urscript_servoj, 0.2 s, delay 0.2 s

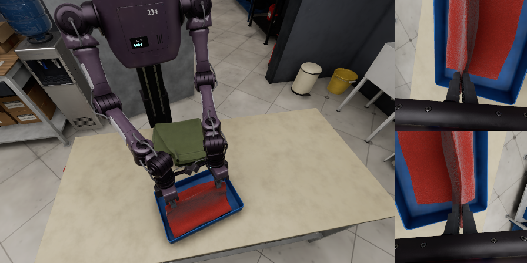R joints 25 1 -21 68 -14 -73 -58, 618 -92 141, 31 1 -95, 95 2 31, 5. L joints 22 -1 -19 71 1 -75 -70, 612 102 141, 31 1 -95, -95 -3 -31, 4. Torso joints 920. Base. Camera 881 -96 867, -60 24 -77, 38 93 0
servoj([0.4342, 0.0193, -0.3615, 1.1915, -0.2407, -1.2779, -1.0058]) # right
rq_move(243) # right
servoj([0.3865, -0.0211, -0.3372, 1.2315, 0.0148, -1.3053, -1.2221]) # left
rq_move(246) # left
set_torso([0.920])
set_base([0.000, 0.000, 0.0000])

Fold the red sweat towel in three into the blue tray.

servoj([0.3804, 0.0262, -0.3755, 1.2185, -0.1862, -1.2558, -1.0432]) # right
rq_move(240) # right
servoj([0.3416, -0.0093, -0.3533, 1.2479, 0.0211, -1.2790, -1.2126]) # left
rq_move(255) # left
set_base([0.000, 0.000, 0.0002])
